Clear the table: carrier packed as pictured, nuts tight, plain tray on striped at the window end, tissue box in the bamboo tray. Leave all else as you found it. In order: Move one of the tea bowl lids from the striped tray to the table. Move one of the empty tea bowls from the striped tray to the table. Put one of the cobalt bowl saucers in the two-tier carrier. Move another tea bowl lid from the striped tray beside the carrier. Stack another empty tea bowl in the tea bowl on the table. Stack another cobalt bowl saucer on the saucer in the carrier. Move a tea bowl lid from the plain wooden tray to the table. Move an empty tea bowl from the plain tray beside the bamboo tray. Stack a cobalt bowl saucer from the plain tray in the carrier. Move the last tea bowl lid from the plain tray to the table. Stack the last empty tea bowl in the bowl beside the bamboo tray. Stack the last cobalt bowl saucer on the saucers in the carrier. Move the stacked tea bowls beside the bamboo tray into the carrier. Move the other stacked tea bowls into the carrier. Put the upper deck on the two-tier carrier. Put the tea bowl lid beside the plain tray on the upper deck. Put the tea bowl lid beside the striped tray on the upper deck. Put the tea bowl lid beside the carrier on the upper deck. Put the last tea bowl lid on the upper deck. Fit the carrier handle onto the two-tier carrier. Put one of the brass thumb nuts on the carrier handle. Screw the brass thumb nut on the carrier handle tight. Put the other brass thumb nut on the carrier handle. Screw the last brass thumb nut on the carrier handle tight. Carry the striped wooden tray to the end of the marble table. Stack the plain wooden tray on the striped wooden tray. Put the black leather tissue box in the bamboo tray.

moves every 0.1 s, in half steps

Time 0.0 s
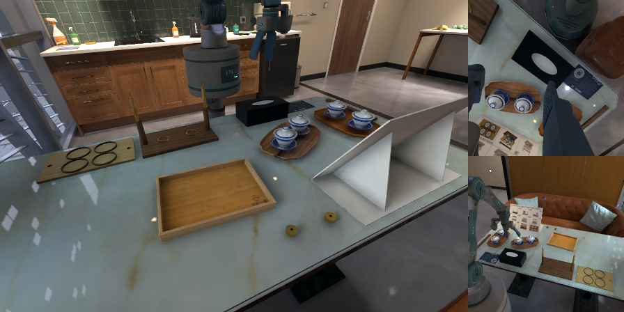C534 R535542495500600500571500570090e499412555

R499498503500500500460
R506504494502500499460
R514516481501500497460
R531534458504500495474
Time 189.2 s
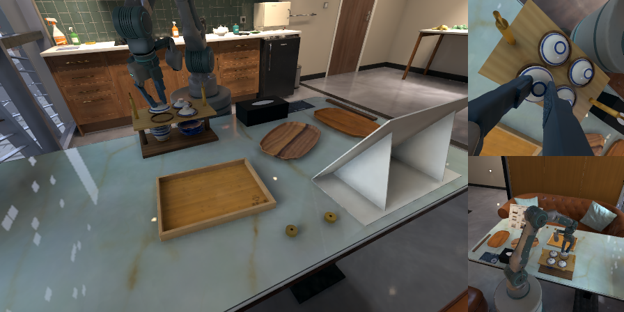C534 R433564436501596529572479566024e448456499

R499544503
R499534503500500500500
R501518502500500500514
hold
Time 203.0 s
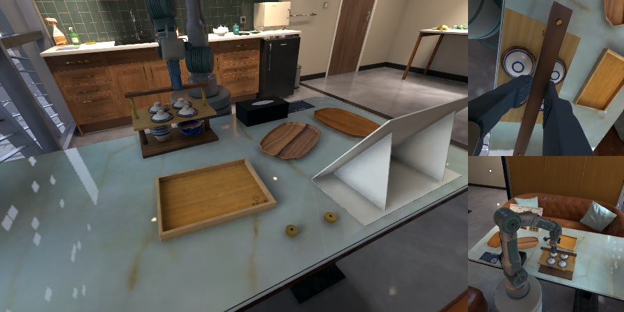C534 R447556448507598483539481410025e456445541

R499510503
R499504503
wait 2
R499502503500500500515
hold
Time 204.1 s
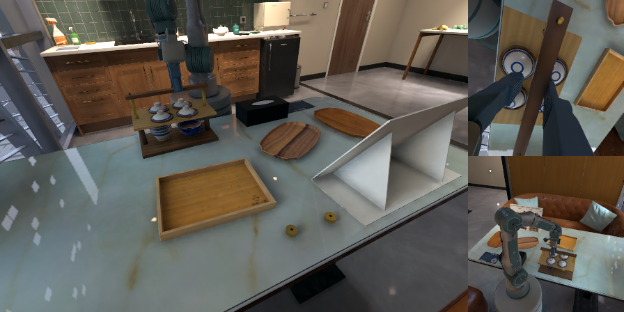C534 R447557448507598483539481410040e456445539

R503478501
R503458496
R507438492500502500500
R519446469504510495504
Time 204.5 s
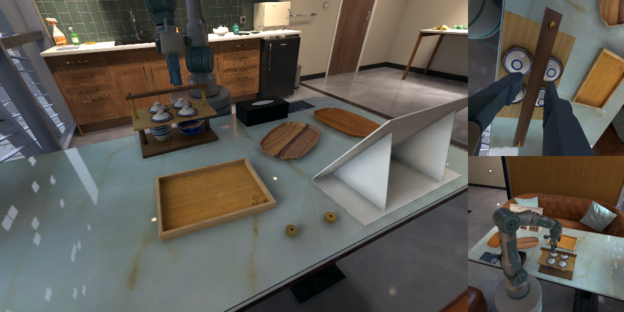C534 R447549446507598483539481410040e456445543

R541480434509520491500
R558512406511526487500
R564524396512530484500
R565526398509530484500
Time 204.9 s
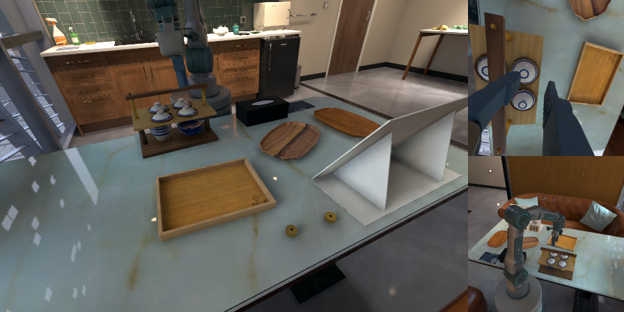C534 R458549429512599489520486403044e455447523

R567530399506530483500
R568534400503528480500
R569538402500528479500
R569540402498528480500
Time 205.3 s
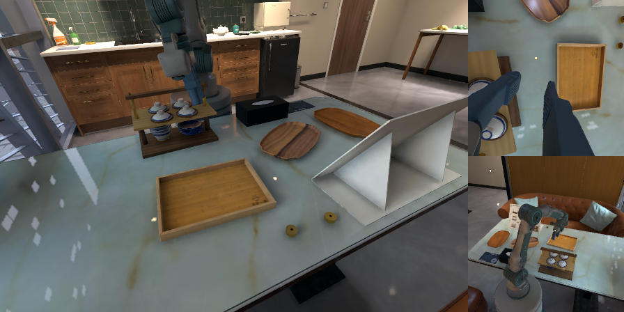C534 R472557407523597490498490401044e457455500

R569540402496528480500
R570542404494528481500
R569542402493528479500
R569542402493528479500
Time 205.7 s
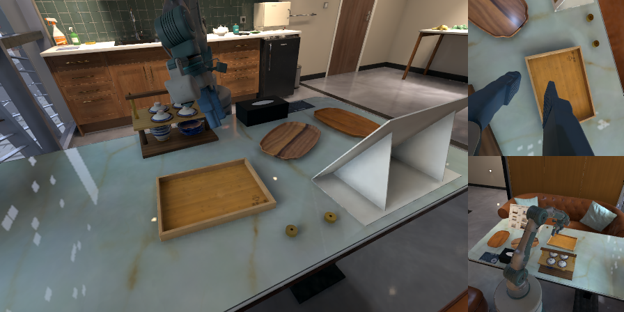C534 R487566385533593482476490403044e460465483

R567542401491528480500
R569542402489528481500
R569540402489530481500
R568540400488530482500
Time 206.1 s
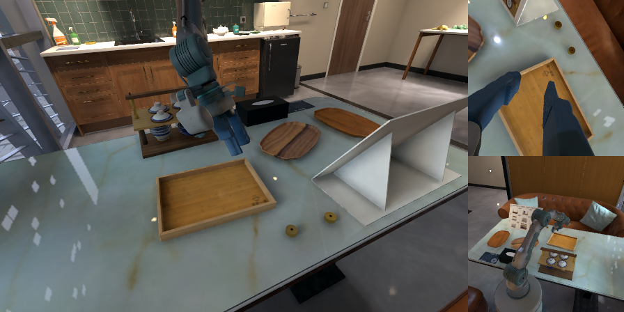C534 R502576364540587470456490411044e466478469

R567540399488528482500
R566542400487528484500
R567542401487530484500
R567540401484530484500
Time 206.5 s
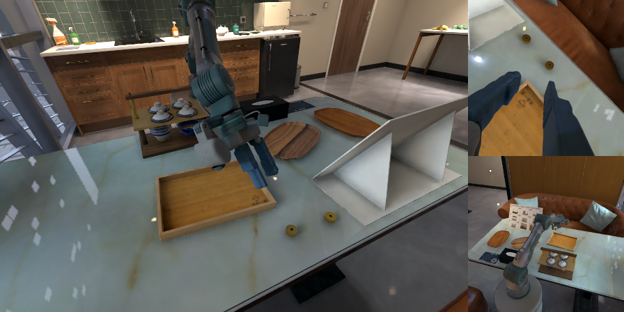C534 R516585342542579456437490423044e473495457

R565538402484528484500
R553532418486524487500
R539522442488518491500
R521510468490512494500
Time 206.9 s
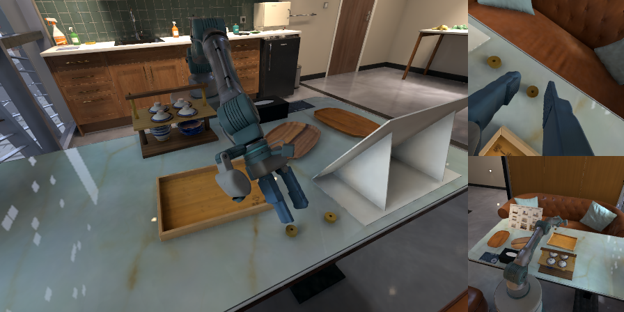C534 R528593324540572443424491435044e480515449

R508502486
R501496497
hold
hold
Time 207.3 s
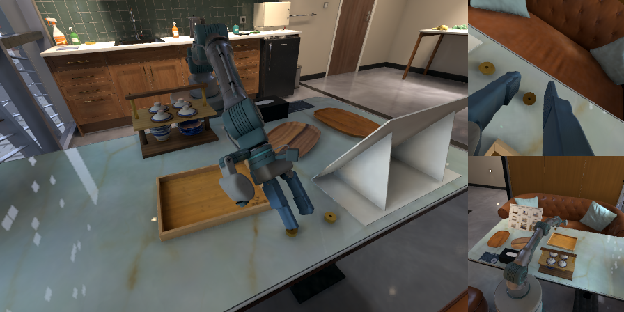C534 R529593322539570440423490438044e481517449

hold
hold
R497496504
hold
R497496504
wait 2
R501510506
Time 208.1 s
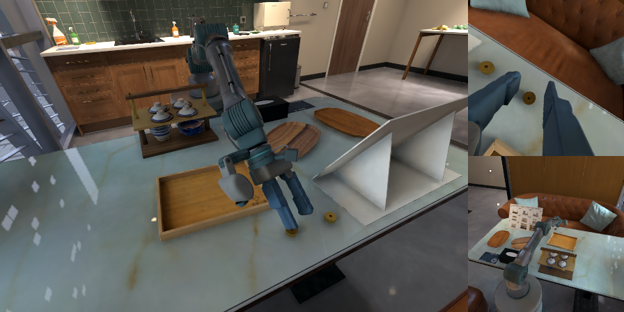C534 R529593322539570440423490438044e481517449

R501526506502498499500
R502536508
R501534506
R503526510
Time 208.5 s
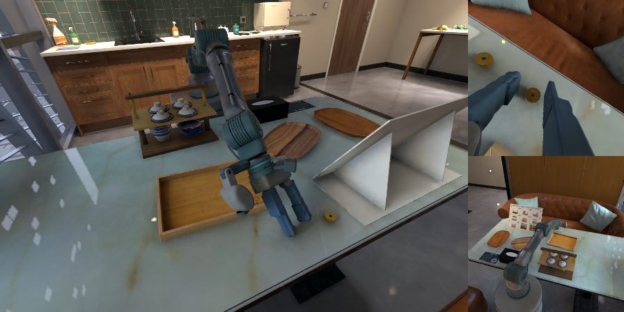C534 R529601323540570441423491437044e481520448

R502520508
R501512506
R500508504
hold
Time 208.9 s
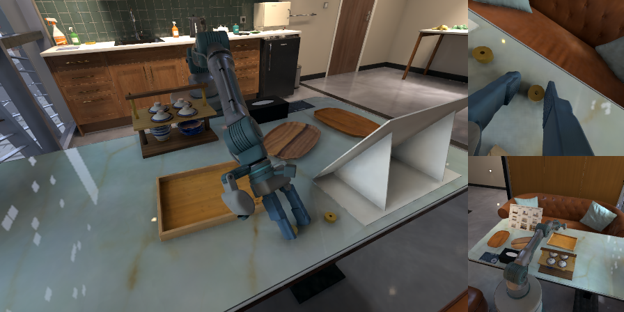C534 R530605324540570441423491437044e482522448

hold
R500496504500500500460
R500496504500500500460
R500496504500500500460
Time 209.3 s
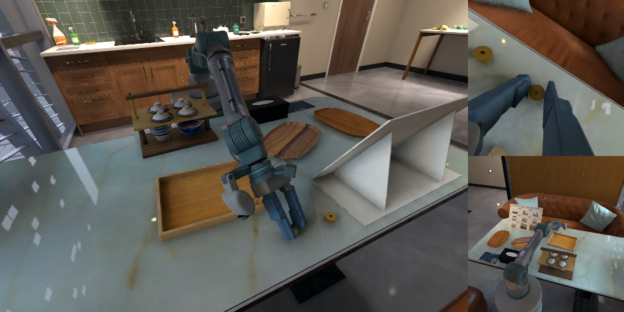C534 R530605324540570441423491437027e482522448

R499496503498500501472
hold
hold
R499482503
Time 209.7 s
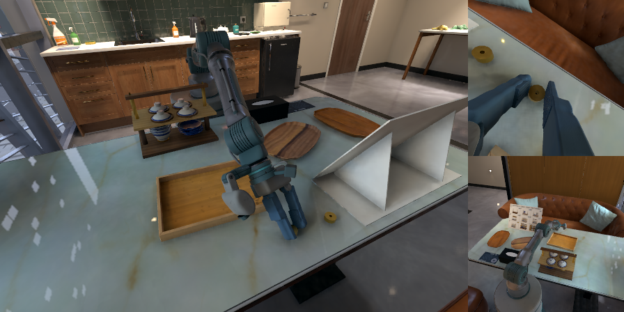C534 R530604324540570441423490437027e482522448

R497466506
R487448518
R473440533
R451436557
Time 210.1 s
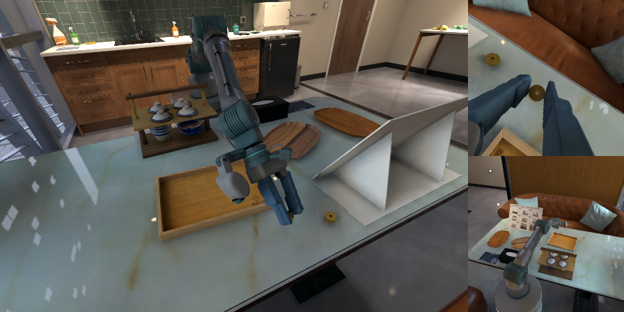C534 R526594328540570440423490437027e480512451

R432442579
R421446589
R420450590
R421450592
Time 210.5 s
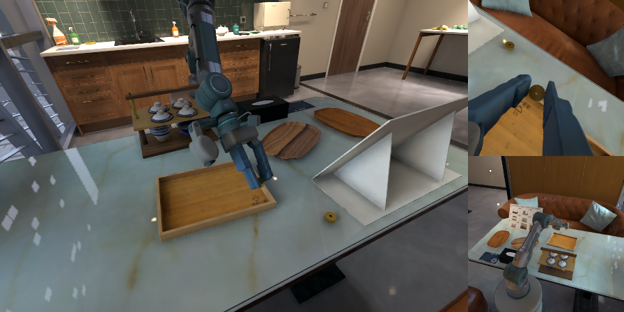C534 R509583346539569440423490437027e471487462

R421450592
R421452592
R420454590
R417454589
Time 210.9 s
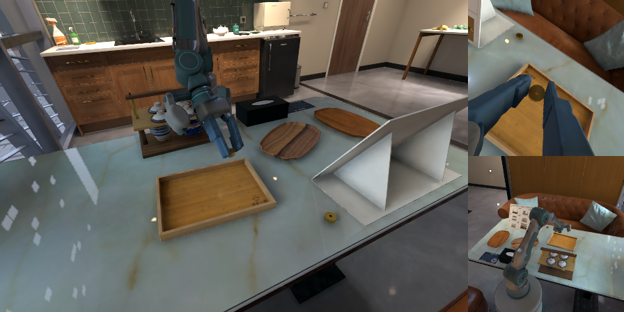C534 R492572365540570440423490437027e462470477

R414456589
R413458587
R412458585
R411460583
